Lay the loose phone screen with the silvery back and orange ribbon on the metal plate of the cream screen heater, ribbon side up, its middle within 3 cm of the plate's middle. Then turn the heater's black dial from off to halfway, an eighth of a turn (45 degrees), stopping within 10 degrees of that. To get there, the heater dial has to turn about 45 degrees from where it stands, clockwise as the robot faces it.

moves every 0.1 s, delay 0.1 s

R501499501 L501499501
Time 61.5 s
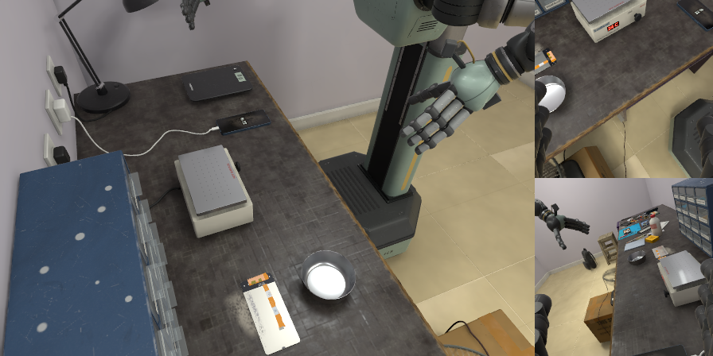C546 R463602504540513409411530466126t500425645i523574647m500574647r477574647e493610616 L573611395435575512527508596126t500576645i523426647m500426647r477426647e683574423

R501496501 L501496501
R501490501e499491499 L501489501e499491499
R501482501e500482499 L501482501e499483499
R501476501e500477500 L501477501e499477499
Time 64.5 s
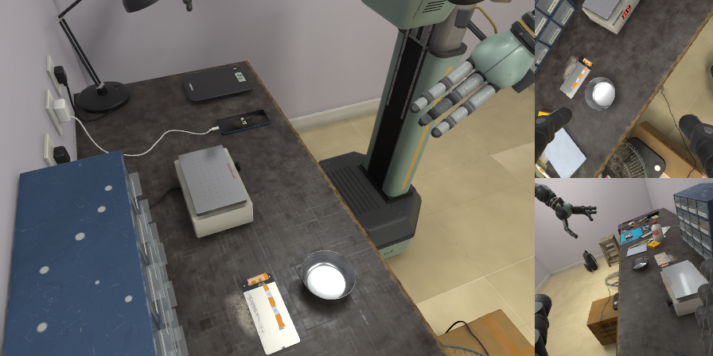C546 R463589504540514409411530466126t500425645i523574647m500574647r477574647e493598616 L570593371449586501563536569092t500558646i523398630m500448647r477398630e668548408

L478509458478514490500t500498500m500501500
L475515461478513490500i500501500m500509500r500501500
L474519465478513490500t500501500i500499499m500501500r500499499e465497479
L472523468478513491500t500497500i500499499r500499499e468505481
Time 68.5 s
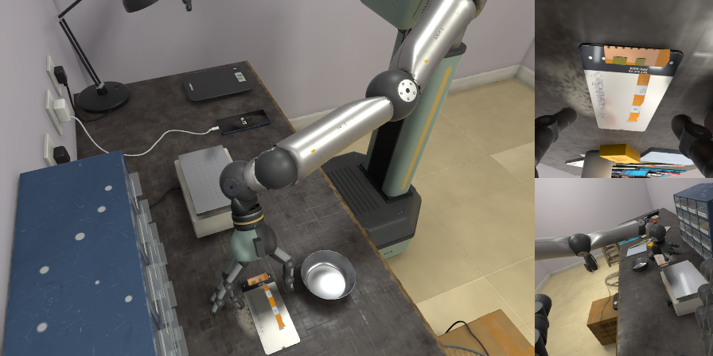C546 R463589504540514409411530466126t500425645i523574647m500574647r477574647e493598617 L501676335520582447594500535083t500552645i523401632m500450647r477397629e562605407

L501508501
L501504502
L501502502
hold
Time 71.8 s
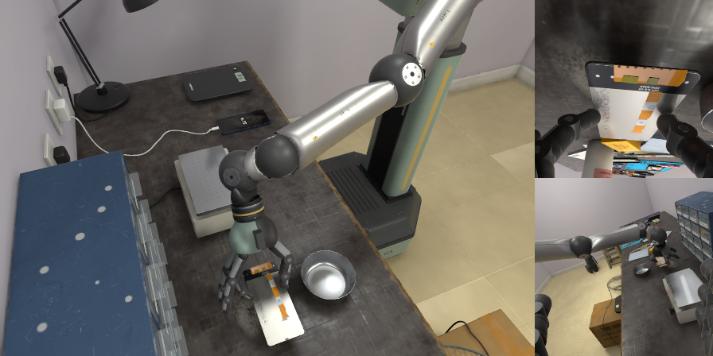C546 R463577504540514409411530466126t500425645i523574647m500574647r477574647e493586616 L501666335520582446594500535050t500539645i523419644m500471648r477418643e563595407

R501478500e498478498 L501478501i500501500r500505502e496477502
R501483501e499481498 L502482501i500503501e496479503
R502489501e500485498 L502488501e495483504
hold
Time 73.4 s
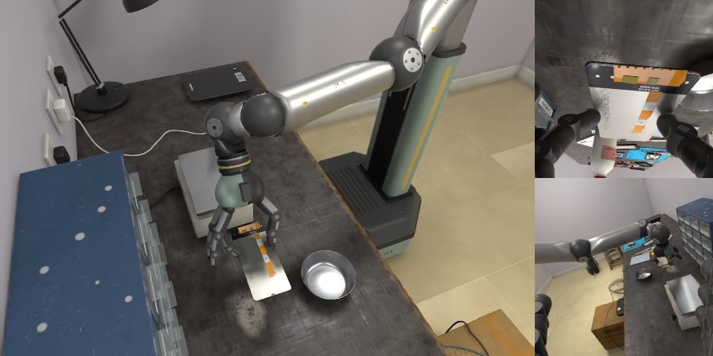C546 R463569504540513409411530466126t500425645i523574647m500574647r477574647e494578617 L492650353519582446594501535050t500539645i523422645m500471648r477423645e560591412

L480492545500499499500
L480494545
L479496546
L479498546e478496523
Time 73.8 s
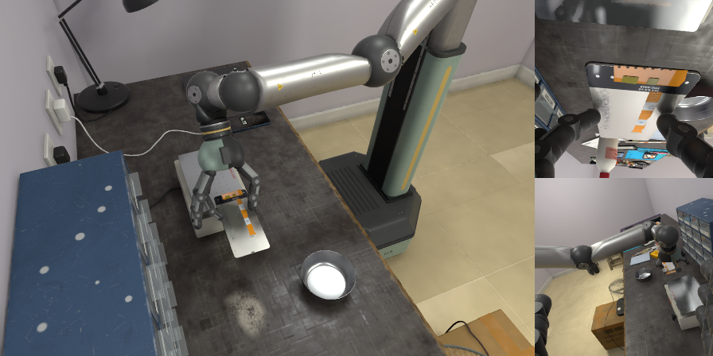C546 R463569505540513409411530466126t500425645i523574647m500574647r477574647e493578617 L482648373520582446594500535050t500539645i523422645m500471648r477423645e553594422

L479499546
L479501546500499500500
L480502545
L481503543
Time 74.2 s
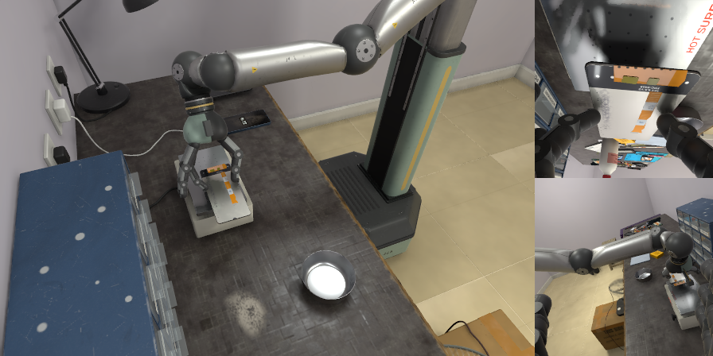C546 R463569505540513409411530466126t500425645i523574647m500574647r477574647e494578617 L472648393521582446593500536050t500539645i523422645m500471648r477423645e544593433

L484504539
L487504533
L491503524
L495501515
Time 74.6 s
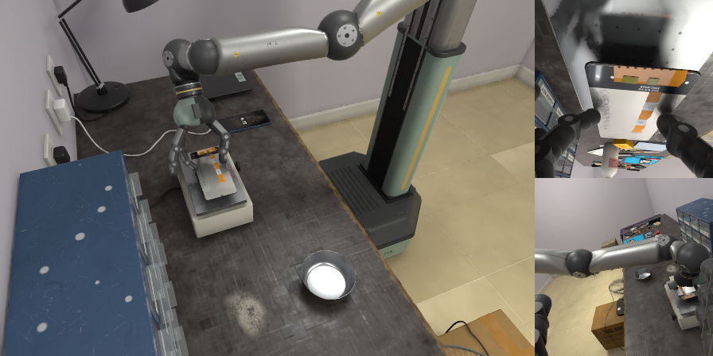C546 R463569505540513409411530466126t500425645i523574647m500574647r477574647e494578617 L465651407521581446593500536050t500539645i523422645m500471648r477423645e539590441

L498500507
L501500503
hold
hold
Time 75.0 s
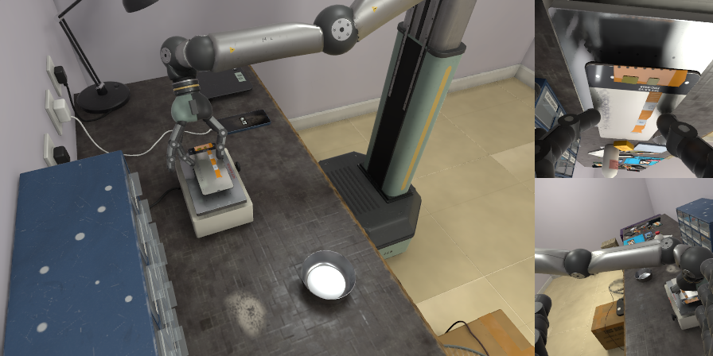C546 R463569505540513409411530466126t500425645i523574647m500574647r477574647e494578617 L464651409521582446593500536050t500539645i523422645m500471648r477423645e538589442

L502499500
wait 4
L503499499
hold
L503499500
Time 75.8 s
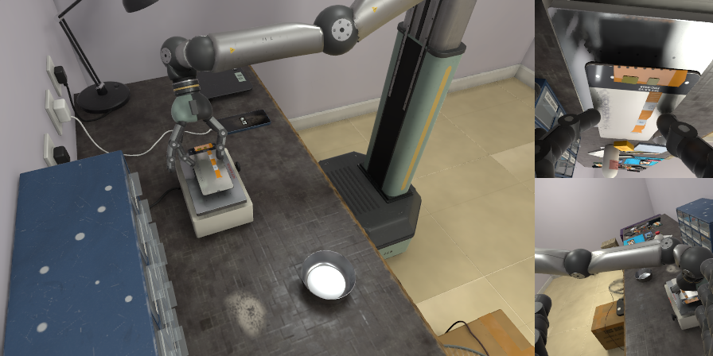C546 R463569505540513409411530466126t500425645i523574647m500574647r477574647e494578617 L464651409521582446593500536050t500539645i523422645m500471648r477423645e538589442

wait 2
L502501500500499500500
L501505501
L500508502500499500500
L500509501500498500500
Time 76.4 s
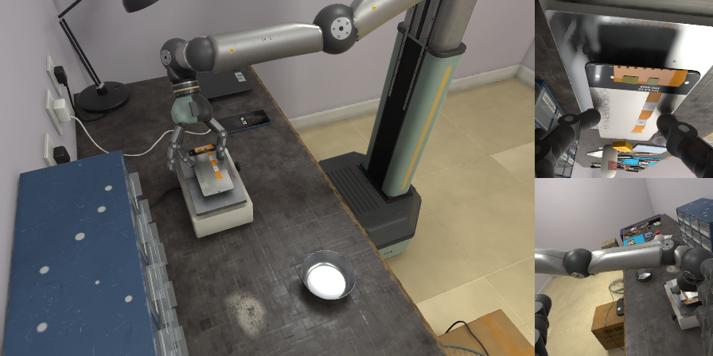C546 R463569505540513409411530466126t500425645i523574647m500574647r477574647e494578617 L463653409522582446593500537050t500539645i523422645m500471648r477423645e537588444

L500508500
L501507500
L502504501
L503502500
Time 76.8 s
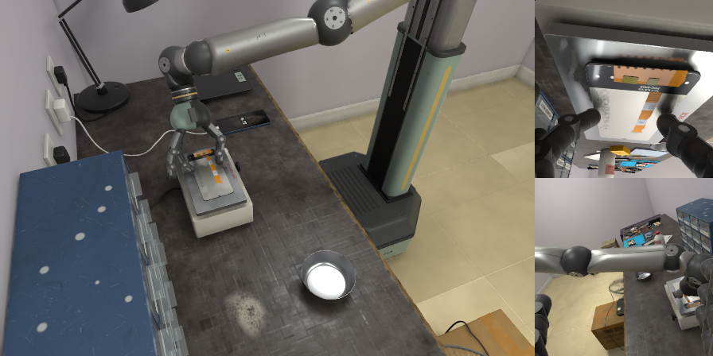C546 R463569505540513409411530466126t500425645i523574647m500574647r477574647e494578617 L462657409523581447592500539050t500539645i523422645m500471648r477423645e534585446

hold
hold
hold
hold
L503500500
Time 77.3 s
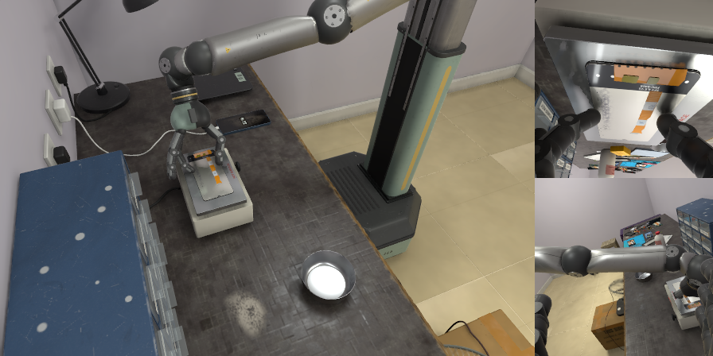C546 R463569505540513409411530466126t500425645i523574647m500574647r477574647e493578617 L462657409523581447592500539050t500539645i523422645m500472648r477423645e534585446

L503498500m500541480r500499500
Lt500479495i500494497m500530488r500493497
Lt500493499i500486492m500507497r500483491
Lt500503500i500481489m500490499r500485491
Lt500504500i500485491m500487499r500487491
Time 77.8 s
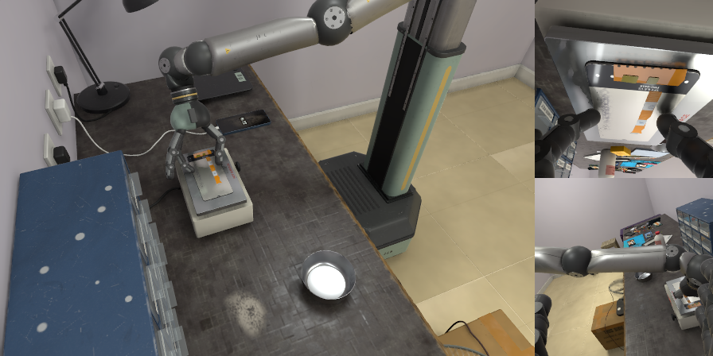C546 R463569505540513409411530466126t500425645i523574647m500574647r477574647e494578617 L462657409523581447592500539050t500538645i523413640m500471647r477412640e535585446

Lt500505500i500489491m500486500r500489492
Li500494495m500493500r500491493
Lt500502500m500498500
Li500496496m500501500
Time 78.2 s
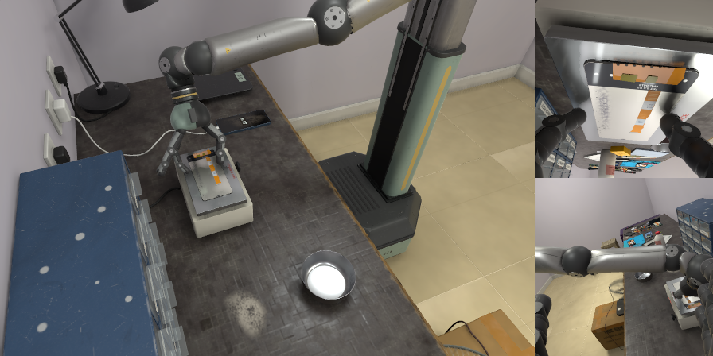C546 R463569505540513409411530466126t500425645i523574647m500574647r477574647e494578617 L462657409523582447592500539066t500542645i523400632m500458647r477398630e535585446

Li500498498
hold
Li500497497
hold
L503498500
L503496500
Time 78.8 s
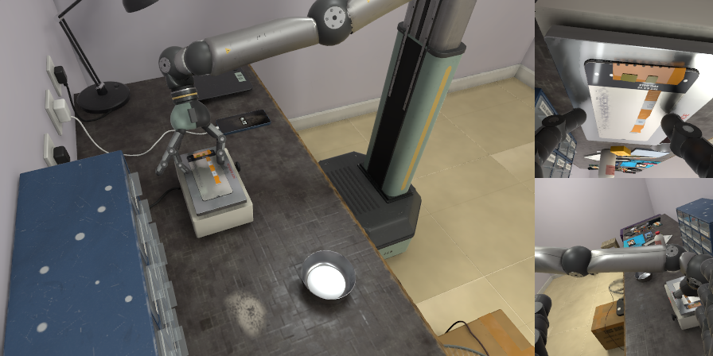C546 R463569505540513409411530466126t500425645i523574647m500574647r477574647e494578617 L462656410523582447592500539066t500543645i523400631m500459647r477397629e535585446

L504492500500499500500m500499500
L503487500501498501500
L502483501501497503500e500498497
L502481503500495506500e503503496
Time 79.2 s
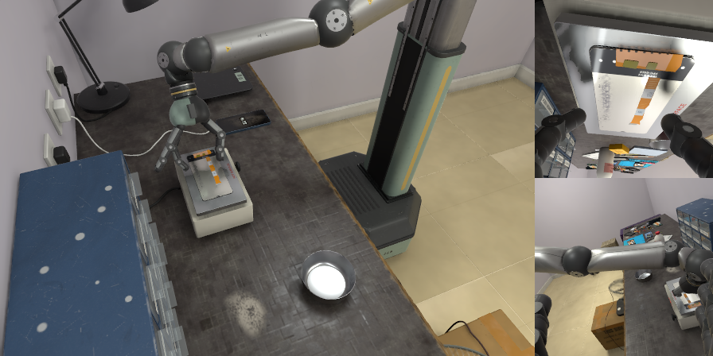C546 R463569505540513409411530466126t500425645i523574647m500574647r477574647e494578617 L462652410522582448591502541067t500543645i523400631m500458647r477397629e535586444

L502479505501492509500
L503481507502489513500
L503483508503486516500t500499500i500498498m500502500
L506489508505486518500t500497500m500505500
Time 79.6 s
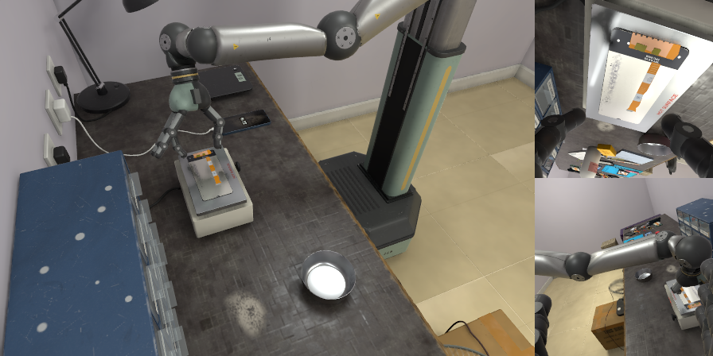C546 R463569505540513409411530466126t500425645i523574647m500574647r477574647e494578617 L462644413514587453582517555067t500543645i523400631m500458647r477397629e541595442

L509492508506487520500t500499500m500501500
L513496507506488521500t500499500m500502500
L515497507507488522500t500492499i500499499m500511498r500502501
L517498506507489521500t500499500i500497497m500501500r500500499
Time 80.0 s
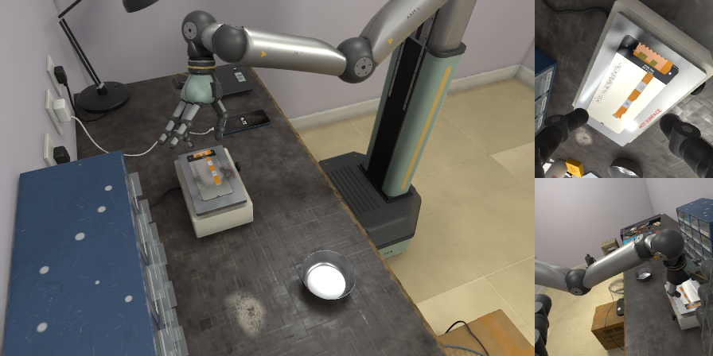C546 R463569505540513409411530465126t500425645i523574647m500574647r477574647e493578617 L466642417493592462562534571059t500540645i523401632m500463646r477398630e554611444

L518499506507490522500t500497500m500502500r500499499
L519499506507491522500t500498500m500503500
L520500506507491522500t500492499i500498498m500512498r500502502
L520501506508491522500t500497500i500496497m500502500r500500501
